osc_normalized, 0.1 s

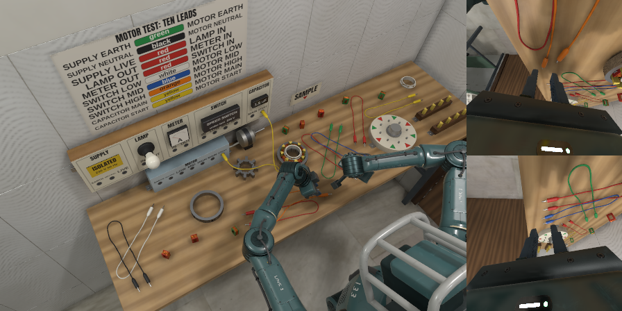R 455 -305 146, 17 -56 -81, 95 31 -1, 26. L 496 -160 74, -17 -54 -82, 95 -32 1, 26. Base. Camera 63 435 1288, 49 -27 -83, -50 -87 -1

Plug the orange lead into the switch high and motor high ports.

[0.000, 0.000, 0.000, 0.000, 0.000, 0.000, 0.52, -0.011, -0.035, -0.053, 0.000, 0.000, 0.000, 0.53, 0.000, 0.000, 0.000]
